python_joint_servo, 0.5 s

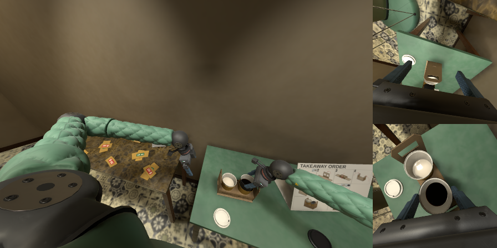R joints 61 50 -90 115 -108 55 -21, 632 -114 154, 4 41 -91, 100 -9 0, 79. L joints 55 66 -81 134 65 -63 -7, 524 206 234, 9 -32 -94, 96 27 0, 110. Torso joints 924. Base. Camera 140 41 875, 69 36 -63, 47 -89 0
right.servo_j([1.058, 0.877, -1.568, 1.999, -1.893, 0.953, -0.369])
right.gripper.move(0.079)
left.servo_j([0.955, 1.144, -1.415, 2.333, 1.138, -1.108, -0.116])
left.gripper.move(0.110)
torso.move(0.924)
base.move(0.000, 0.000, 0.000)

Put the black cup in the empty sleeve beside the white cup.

right.servo_j([1.028, 0.861, -1.584, 1.960, -1.918, 0.919, -0.385])
right.gripper.move(0.074)
